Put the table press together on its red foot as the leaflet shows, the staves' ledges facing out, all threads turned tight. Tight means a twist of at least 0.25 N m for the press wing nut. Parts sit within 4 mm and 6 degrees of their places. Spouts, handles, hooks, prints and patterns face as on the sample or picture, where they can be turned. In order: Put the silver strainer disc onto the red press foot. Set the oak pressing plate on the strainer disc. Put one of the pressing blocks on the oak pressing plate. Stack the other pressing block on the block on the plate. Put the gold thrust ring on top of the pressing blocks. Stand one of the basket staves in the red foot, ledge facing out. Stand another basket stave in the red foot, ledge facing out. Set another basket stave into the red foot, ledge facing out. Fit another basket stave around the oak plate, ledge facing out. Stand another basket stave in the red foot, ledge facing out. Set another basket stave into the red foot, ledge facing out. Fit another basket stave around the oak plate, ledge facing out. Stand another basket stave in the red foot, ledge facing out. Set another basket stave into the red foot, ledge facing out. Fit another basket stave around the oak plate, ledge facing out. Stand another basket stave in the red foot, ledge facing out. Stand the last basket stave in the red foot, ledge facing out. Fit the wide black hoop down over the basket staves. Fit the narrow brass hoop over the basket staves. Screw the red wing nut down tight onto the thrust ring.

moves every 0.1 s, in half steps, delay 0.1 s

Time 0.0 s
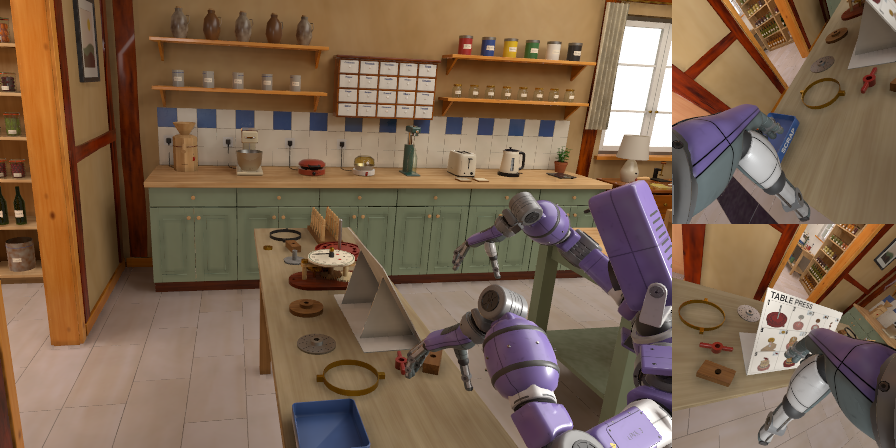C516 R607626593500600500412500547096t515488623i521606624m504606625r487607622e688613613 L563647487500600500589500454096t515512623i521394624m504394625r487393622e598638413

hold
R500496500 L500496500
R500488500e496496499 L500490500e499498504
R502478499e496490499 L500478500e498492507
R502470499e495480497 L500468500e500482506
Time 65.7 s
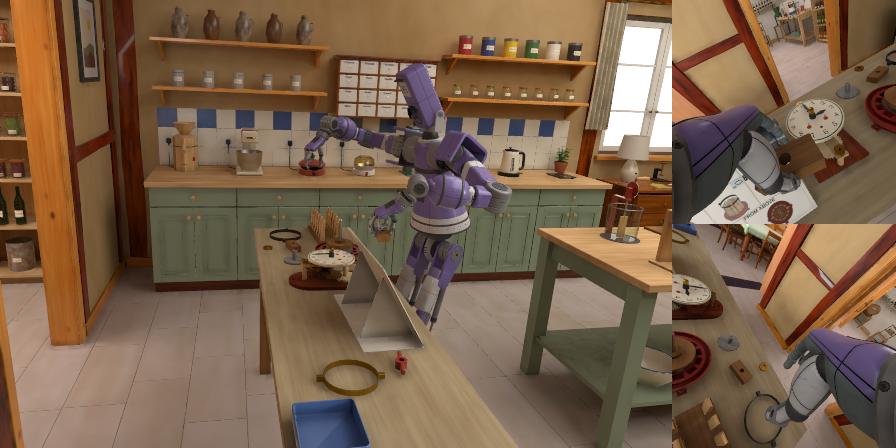C516 R478601856500600500430500429040t515509624i515585625m507544574r490540566e545573924 L549633702498598521600500509039t516481625i524427626m506427625r490457556e648596698

B502491504
B501493503
B500495502
hold
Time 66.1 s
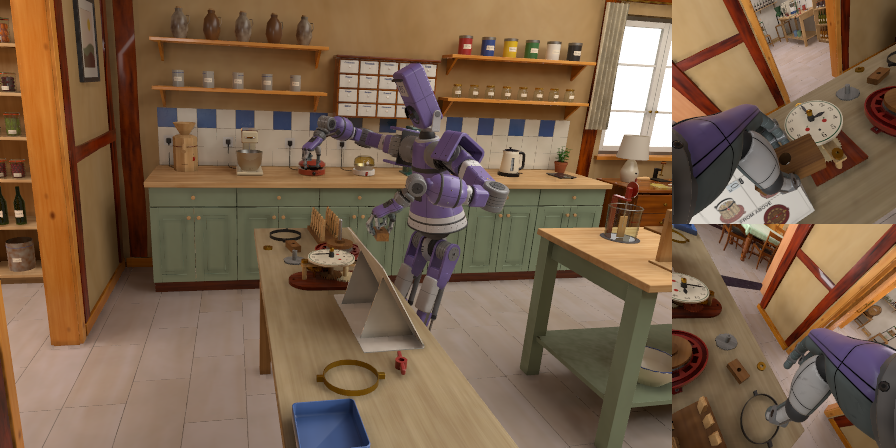C516 R476601857500600500430500428040t515509624i515585625m507544574r490540566e542573926 L548633704498598521599500510039t516481625i524427626m506427625r490457556e647596702

hold
hold
hold
hold
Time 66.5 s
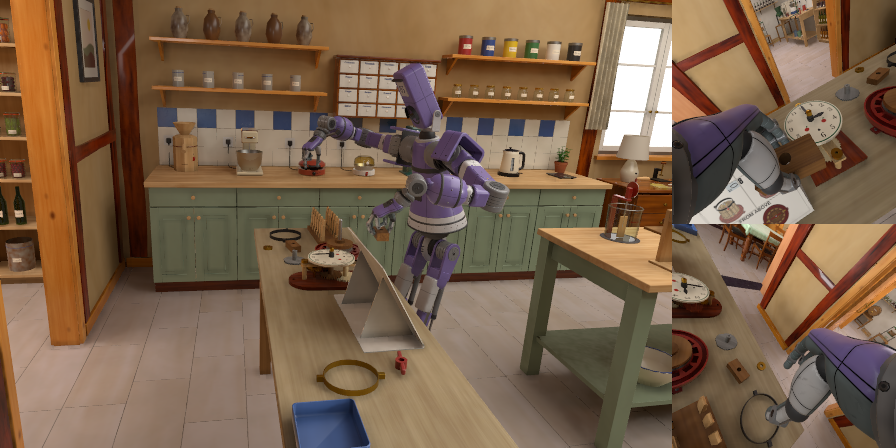C516 R476601857500600500430500428040t515509624i515585625m507544574r490540566e541573927 L548633704498598521599500510039t516481625i524427626m506427625r490457556e647596702

hold
Lt500485497
hold
hold
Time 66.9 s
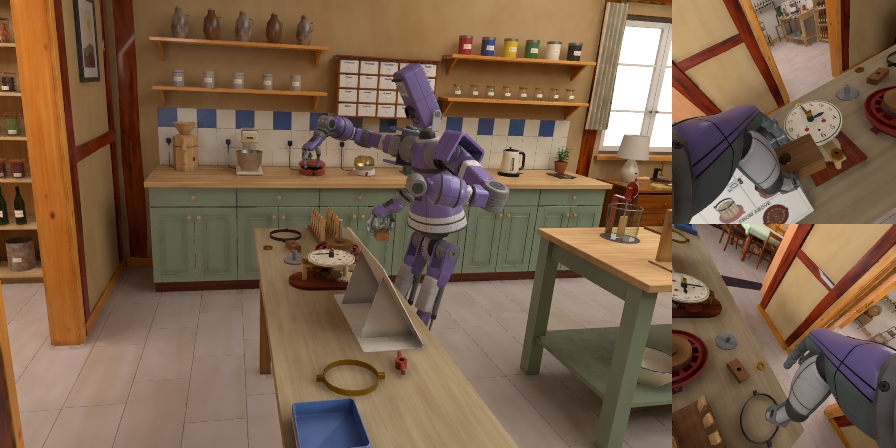C516 R476601858500600500430500428040t515509624i515585625m507544574r490540566e541573927 L548633704498598521599500510039t516481624i524427626m506427625r490457556e647596702

L490498515
L479498535
L467500561500498500500
L461504582
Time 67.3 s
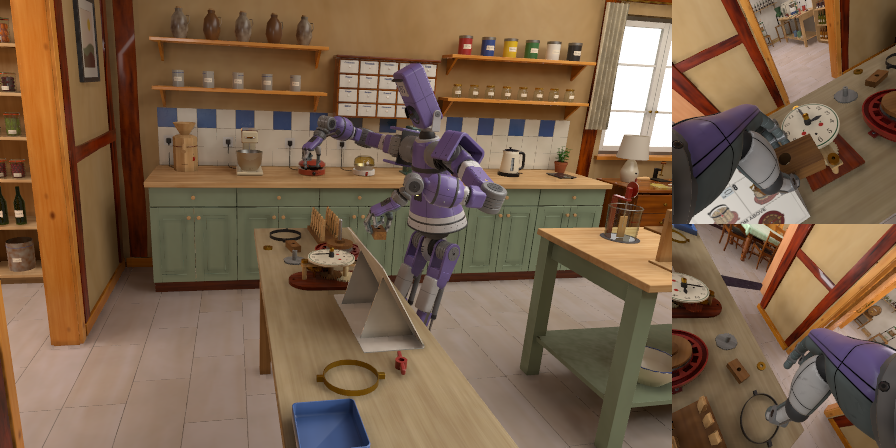C516 R476601858500600500430500428040t515509624i515585625m507544574r490540566e541573927 L545633709498598521599500511039t515481624i524428626m506427625r490457556e645597702

L458506595500498500500
L459508603500498500500
L461506605500496500500
L463504606
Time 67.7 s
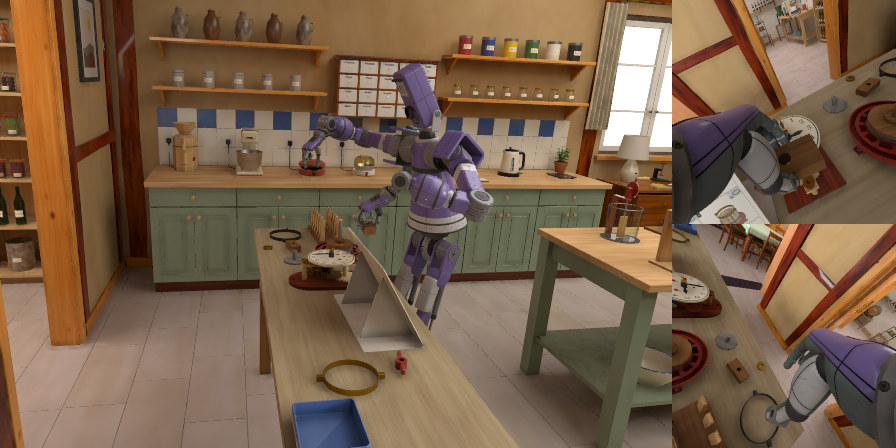C516 R476601858500600500430500428040t515509624i515585625m507544574r490540566e541573927 L537634729498598521599500513039t515481624i524428626m506427625r490457556e634605704

L464502608500498500500
L462502608500498500500
L463502604500498500500
L463500604500498500500t502485497
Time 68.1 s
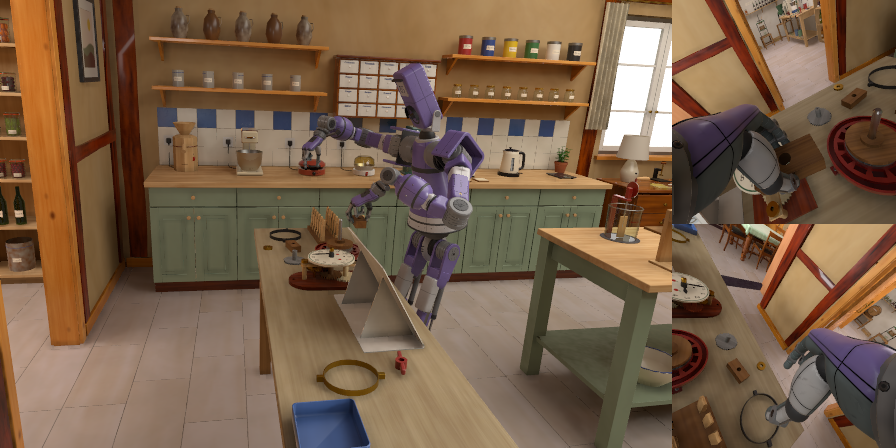C516 R476601858500600500430500428040t515509624i515585625m507544574r490540566e541573927 L529635752497598521599500515039t515481624i524428626m506427625r490457556e618614709

L463500606500498500500
L462498606500496500500
L461498605
L461498605501498502500
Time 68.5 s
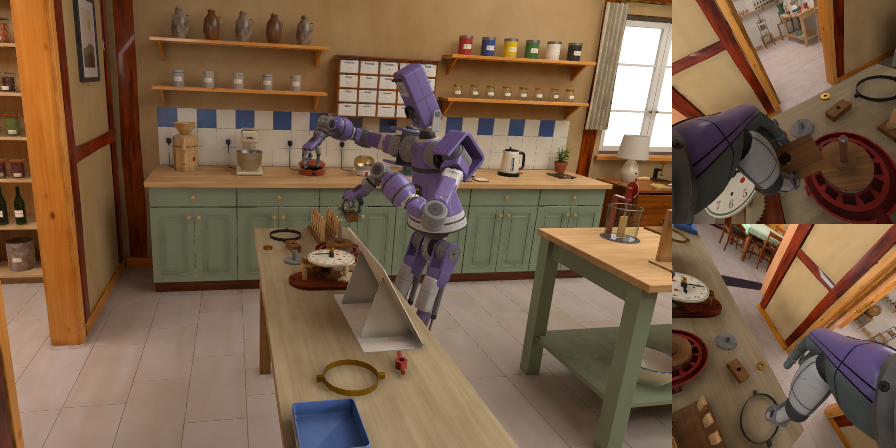C516 R476601858500600500430500428040t515509624i515585625m507544574r490540566e541573927 L521635774497598520598499517039t515481624i524427626m506427625r490457556e599621720

L462502600501498502500e425506567
L465506591500496500500e437502564
L476520561e465506545
L489530528
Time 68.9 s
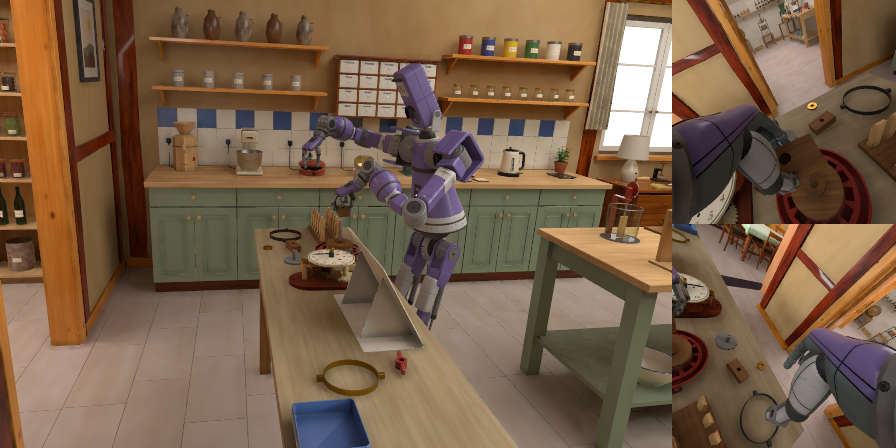C516 R476601858500600500430500428040t515509624i515585625m507544574r490540566e541573927 L513636794496598520598500519039t516481624i524427626m506427625r490457556e583623734

L497524505
hold
hold
hold
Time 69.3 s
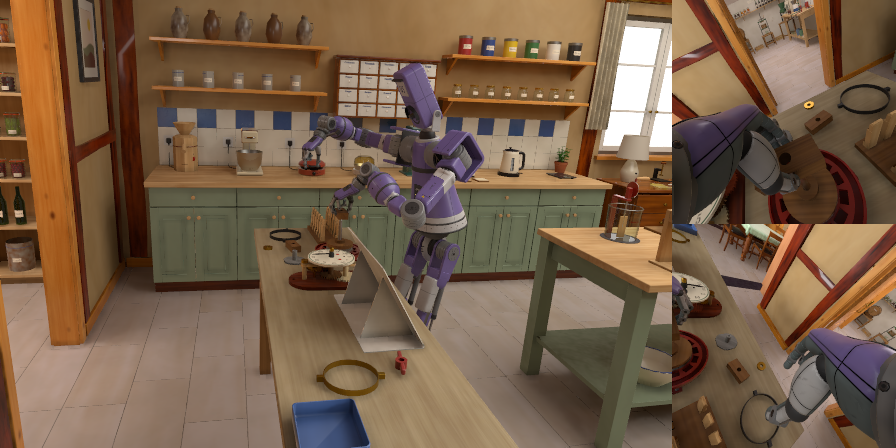C516 R476601857500600500430500428040t515509624i515585625m507544574r490540566e541573927 L513640795496598520598500519039t516481624i524427626m506427625r490457556e582624737

L500506500502498501500
L500514500505496503500
L500522500
L500530500
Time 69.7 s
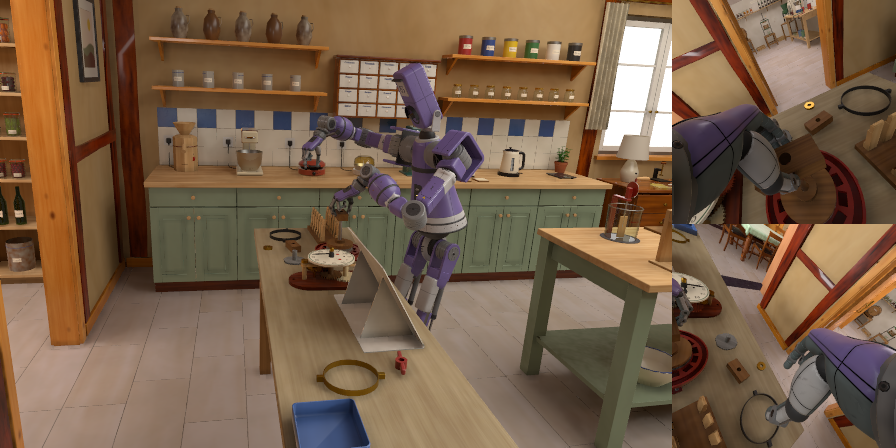C516 R476601858500600500430500428040t515509624i515585625m507544574r490540566e541573927 L512642796495597522598500521039t516481624i524427626m506427625r490457556e584625737

L500548500502500499500
L500568500
L500582500
L500582500e530522502
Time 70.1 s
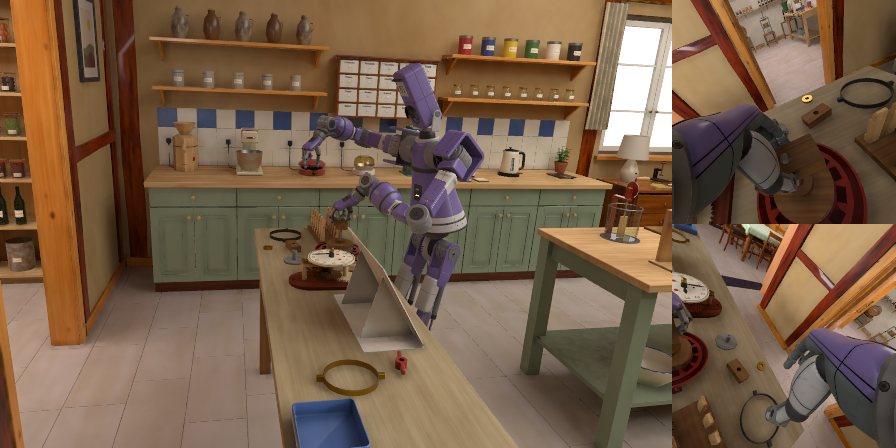C516 R476601858500600500430500428040t515509624i515585625m507544574r490540566e541573927 L512653796495597523598500521039t516481624i524427626m506427625r490457556e588629737

L500566500
L500544500
L500520500
L500506500
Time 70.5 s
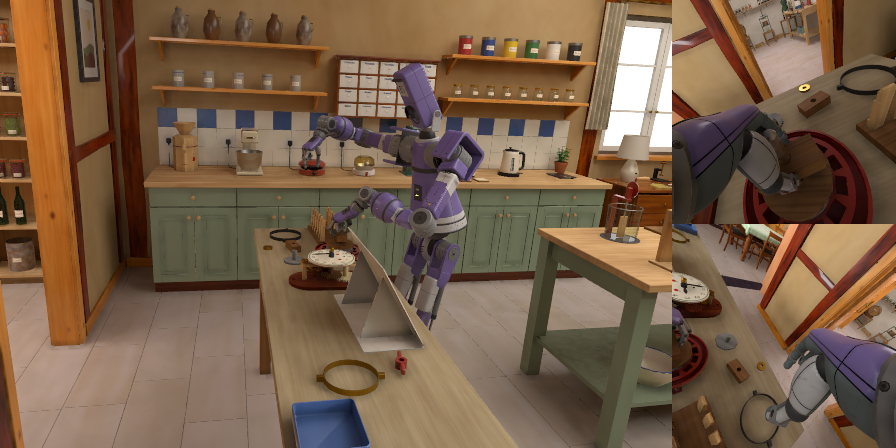C516 R476601858500600500430500428040t515509624i515585625m507544574r490540566e541573927 L512666796495597523598500521039t516481624i524427626m506427625r490457556e593633738

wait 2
Ri500501500
Rt500495501i502506501m499500511
Rt500488501i505510502m498511533
Rt500482499i507517499m499541547
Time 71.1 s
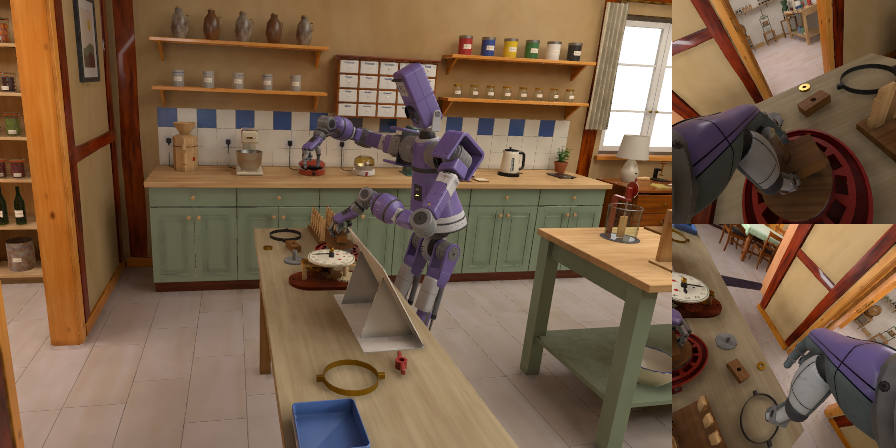C516 R476601858500600500430500428044t515506625i516588626m506543580r490540566e541573927 L512666796495597523598500521039t516481624i524427626m506427625r490457556e593633738

Rt501484498i506512499m500555540
Ri504510498m502550519
Rm501529503
Rm501513499
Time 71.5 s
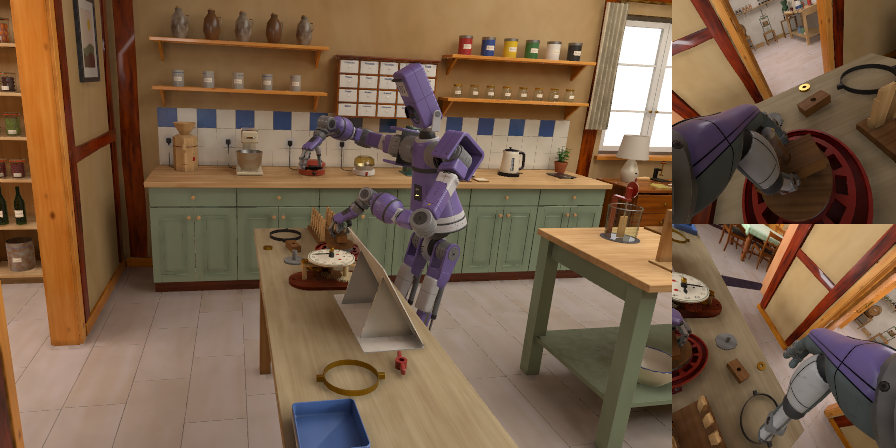C516 R476601858500600500430500428096t515489623i523605625m506598626r490540566e541573927 L512666796495597523598500521039t516481624i524427626m506427625r490457556e593633738

hold
R496504493500502500500t500505501i500495501m500493500 Lt501492499i500504499m500503499
R490512478500504500500t500510501i500489501m500488500 Lt500501500i500501500m500501500
R481530464500506500500t499513501i500488501 Li500499500m500499500
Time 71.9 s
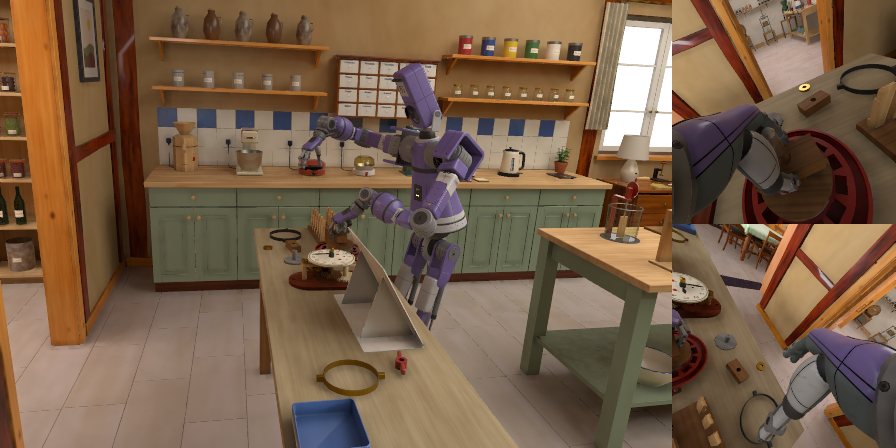C516 R475601857500600500430500429096t516491624i523602625m506602626r490540566e541573927 L512666796495597523598500521040t516482624i524427626m506427625r490457556e593633738

R476556453500510500500t499513500i501489500m500489500 Lt500501500i500498500m500498500
R474578445500512500500t500512500i501489500m500489500 Lt500501500i500497500m500497500
R478588444500512500500t500503500i500499500m500497500 Lt500502500i500497500m500497500
R478592446501514502500t500509500i499495500m500495499r500500498 Lt500507500i500492500m500493500r500501504
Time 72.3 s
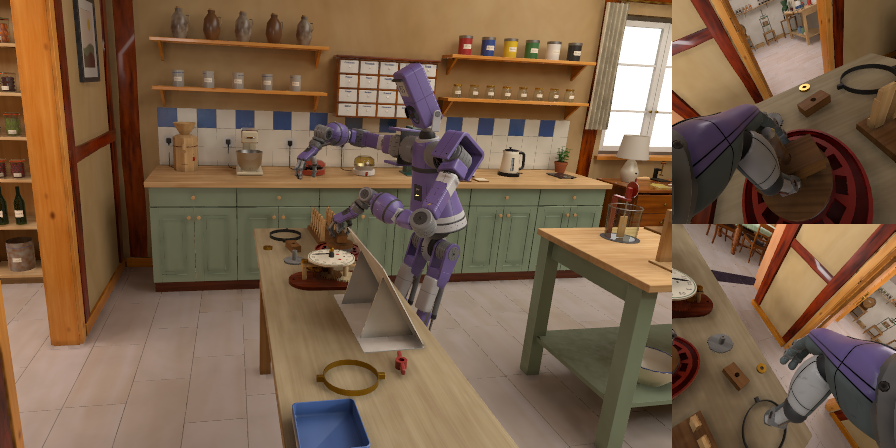C516 R470614847500600500425500434066t515506624i524587626m506588626r490540566e534573922 L512666796495597523598500521045t516484625i524425626m506424625r490457556e593633738

R478596446499514502500t500502500i500497500m500497500r500500501 Lt500505500r500502506
R481598447498514501500t500505500i500498500r500500499 L501492498r500503507
R481598447500516500500t500499500i501500500r500500501 L502476493m500498500r500501505
R481594447501516502500i500499500 L501460489r500501504
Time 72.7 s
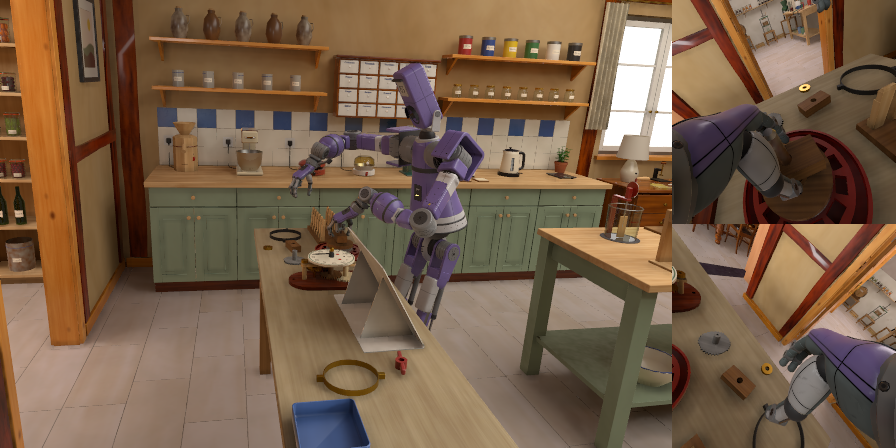C516 R466634835500600500419500442059t515510624i524585626m506584625r490540566e525575915 L513665795495597523598500521056t515489625i524418626m506418625r490460562e593633738

R480596445501516502500e453526443 L503446487r500500503
R481598449498516501500e455528438 L507444473t500499500
R482598451498516501500 L511448449498502501500
R487602456500516500500 L521454428
